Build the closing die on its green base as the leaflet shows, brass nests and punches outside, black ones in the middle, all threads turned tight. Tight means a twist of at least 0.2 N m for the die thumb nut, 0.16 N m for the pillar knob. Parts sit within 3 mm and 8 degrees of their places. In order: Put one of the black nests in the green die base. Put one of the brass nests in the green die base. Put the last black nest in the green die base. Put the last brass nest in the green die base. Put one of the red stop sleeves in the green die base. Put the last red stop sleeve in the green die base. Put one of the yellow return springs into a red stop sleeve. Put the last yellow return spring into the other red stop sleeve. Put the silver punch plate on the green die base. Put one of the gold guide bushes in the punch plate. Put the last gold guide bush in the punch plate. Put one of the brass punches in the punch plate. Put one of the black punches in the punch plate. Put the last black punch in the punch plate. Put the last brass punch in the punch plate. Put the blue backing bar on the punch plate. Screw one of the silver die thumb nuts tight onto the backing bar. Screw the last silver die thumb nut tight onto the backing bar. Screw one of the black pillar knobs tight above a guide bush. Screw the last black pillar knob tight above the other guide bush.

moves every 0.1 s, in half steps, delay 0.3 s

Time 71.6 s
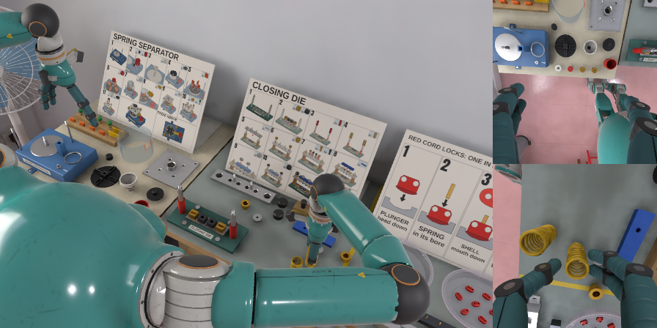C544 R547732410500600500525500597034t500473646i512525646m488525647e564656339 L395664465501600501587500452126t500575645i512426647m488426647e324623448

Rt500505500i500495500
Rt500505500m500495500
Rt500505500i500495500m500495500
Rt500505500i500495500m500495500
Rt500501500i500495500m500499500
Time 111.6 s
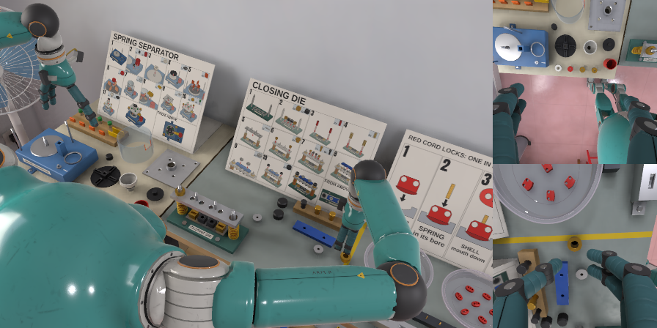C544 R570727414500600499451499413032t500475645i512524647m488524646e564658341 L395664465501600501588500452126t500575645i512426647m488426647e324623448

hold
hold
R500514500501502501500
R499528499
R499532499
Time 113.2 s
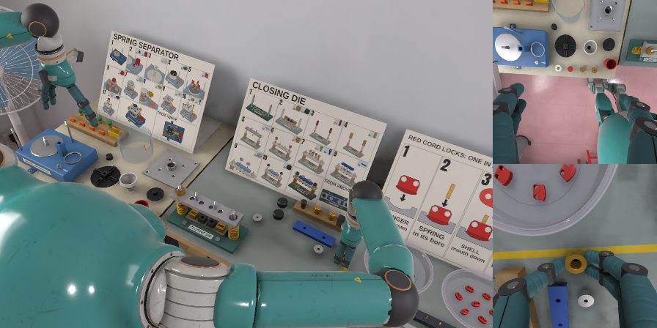C544 R571741414500600500450500413024t500478645i512519646m488520646e563664342 L395664465501600501587500452126t500575645i512426647m488426647e324623448

Rt500505499i500496499m500498499
Rt500510497i500493498m500496498
Rt500508498i500494499m500497499
Ri500494498m500496498
Rt500507497i500493498m500495498
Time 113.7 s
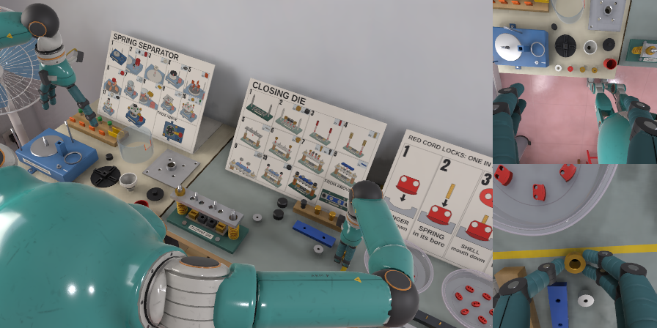C544 R571740414500600500450500413021t500479646i512518646m488517647e563664342 L395664465501600501587500452126t500575645i512426647m488426647e324623448

hold
Rm500495499
Rt500507498
R500496500
R500478500
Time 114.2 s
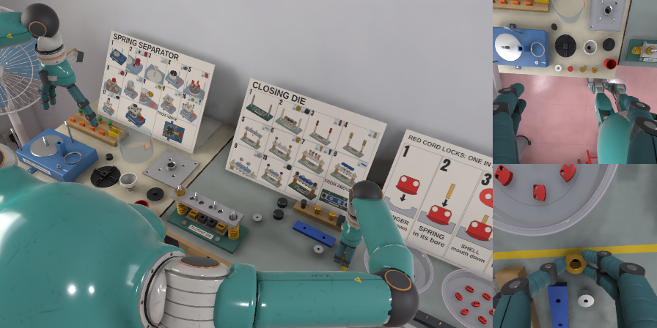C544 R571741414500600500450500413019t500481645i512517646m488517646e563664342 L395664465501600501587500452126t500575645i512426647m488426647e324623448

R499454501
R493430502
R484414502
R473412505
R462418508
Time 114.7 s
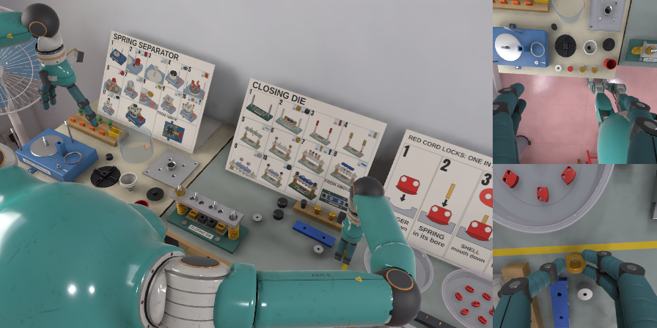C544 R571736414500600500450500413019t500480645i512517646m488517646e563662341 L395664465501600501587500452126t500575645i512426647m488426647e324623448

R449430510
R438438513
R427450516
R417462518
R407474520
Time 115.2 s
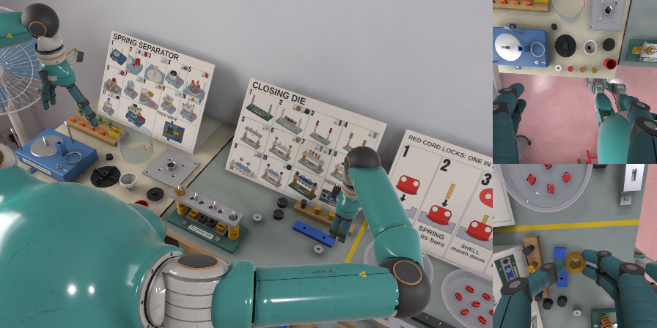C544 R564716415500600501450500413019t500480645i512517646m488517646e564653341 L395664465500600501588500452126t500575645i512426647m488426647e324623448

R397482522
R389490525
R382498526
R379502526e477510583
R381502525
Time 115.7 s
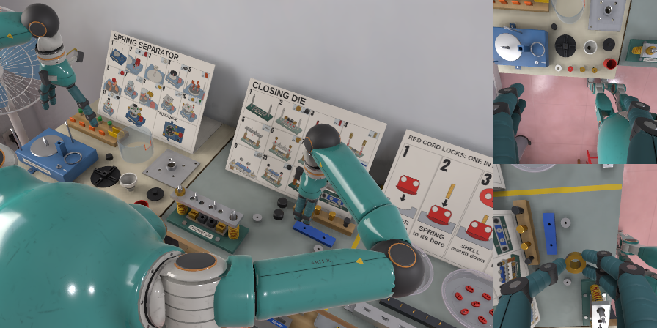C544 R539704420500600501450500413019t500480645i512517646m488517646e563652350 L395664465500600501587500452126t500575645i512426647m488426647e324623448

R388504523
R400506521
R427512516
R456516511
R479512505
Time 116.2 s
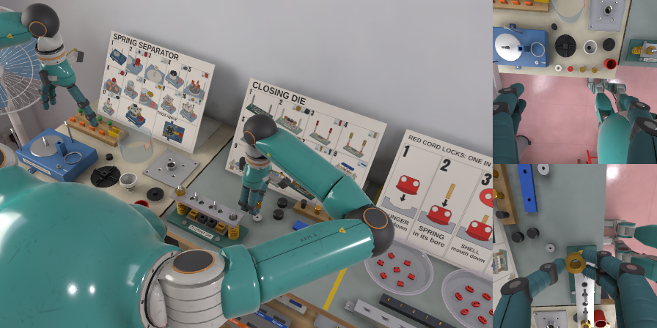C544 R507704427500600500450500414019t500480645i512517646m488517646e556655371 L395664465500600501587500452126t500575645i512426647m488426647e324623448

hold
hold
hold
R503506500497498500500
R503512500496498499500
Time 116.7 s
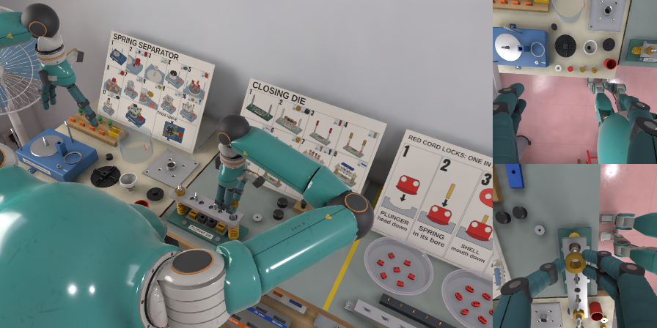C544 R496707430499600500450500414019t500480645i512517646m488517646e551658380 L395664465500600501587500452126t500575645i512426647m488426647e324623448

R503514500
R501514501499500499500
R500514500499500499500
R500514500
R500518500
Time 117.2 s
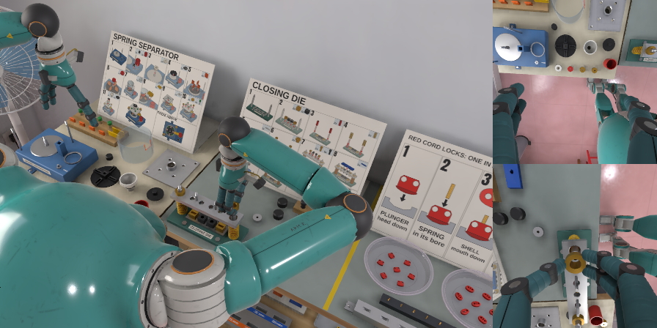C544 R496710429500600498451499413019t500480645i512517646m488517646e551659380 L395664465501600501587500452126t500575645i512426647m488426647e324623448

R500520500
R500524500
R500526500
R501522499
R501514499
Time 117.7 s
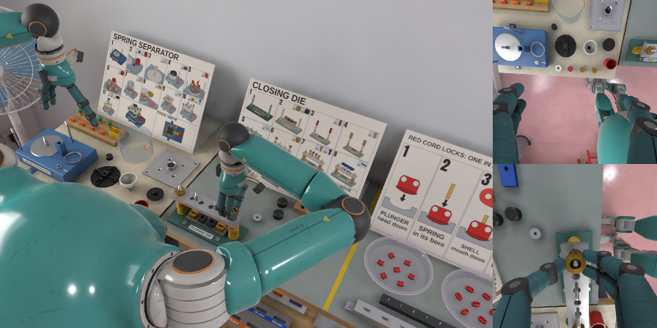C544 R496714430500600498451498413019t500480645i512517646m488517646e550661380 L395664465501600501588500452126t500575645i512426647m488426647e324623448

hold
R500502500
hold
hold
Rt500505498i500494498m500497499
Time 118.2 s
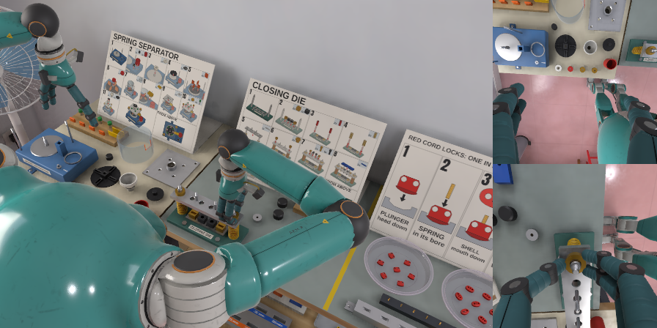C544 R496718429500600498451498413019t500480645i512517646m488517646e550664380 L395664465501600501587500452126t500575645i512426647m488426647e324623448

Rt500502500i500498500m500499500
Rt500499500i500501500m500501500
Rt500498500i500502500m500502500
Rt500497500i500503500m500504500
Rt500496500i500504500m500505500
Rt500497500i500504500
Ri500504500m500504500
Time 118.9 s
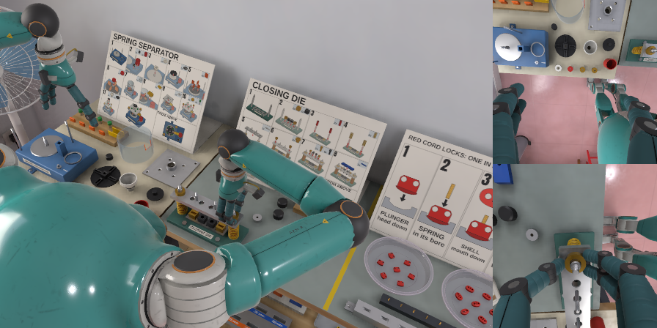C544 R496718429500600498451498413023t500478646i512519647m488518647e550664380 L395664465501600501587500452126t500575645i512426647m488426647e324623448

hold
hold
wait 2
R501476501t500501500i500499500m500499500
R507452501t500505499i500496499m500496499
R527438509t500504500i500496500m500496500
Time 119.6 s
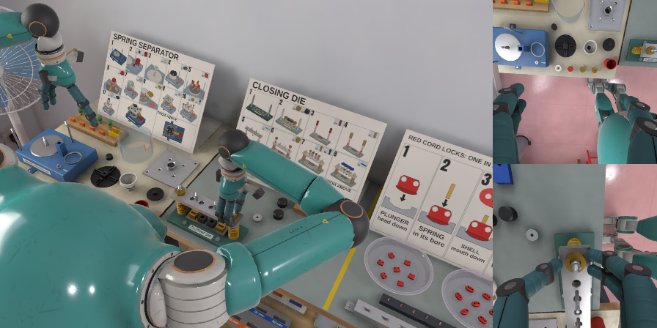C544 R496718429500600498451498413032t500475646i512524647m488524647e550664380 L395664465501600501587500452126t500575645i512426647m488426647e324623448

R553442517t500503499i500498499m500498499
R586462528t500506498i500495499m500495499
R610486538t500501500i500499500m500499500
R622502540t500504499i500497499m500497499
R624510543503500500500t500498502i500500501m500500501
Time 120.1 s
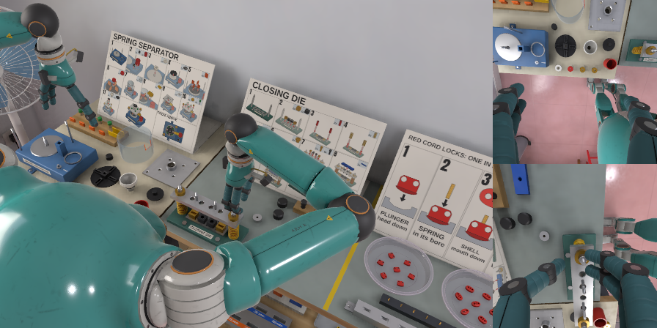C544 R502707431501600498451499413025t500479645i512521646m488521646e552657379 L395664465501600501587500452126t500575645i512426647m488426647e324623448

R620520542503502500500t500501500i500498500m500499500
R614528539t500498501i500502501m500502501
R600538534i500501500m500500501
R583546529504500498500
R566558523
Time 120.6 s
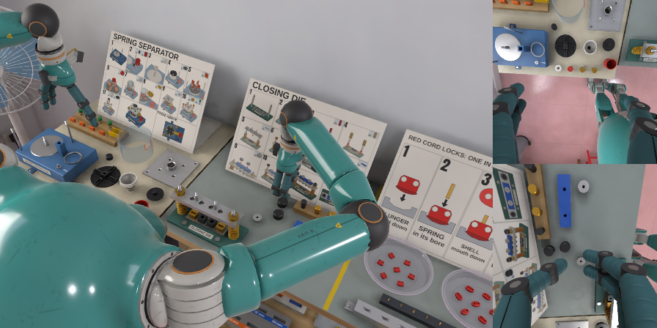C544 R534707442500600498450498413020t500481645i512518646m488519646e556655373 L395664465501600501587500452126t500575645i512426647m488426647e324623448

R549564515
R529564510
R514552505
R503530503
R500510500
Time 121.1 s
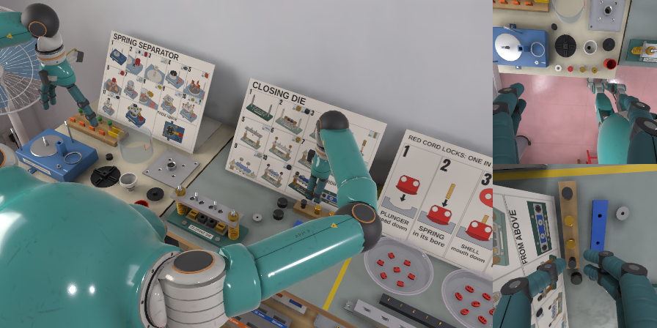C544 R555721449499600499450499413021t500480645i512519646m488519647e554660375 L395664465501600501588500452126t500575645i512426647m488426647e324623448

hold
hold
R500514500
R500528500
R499534501
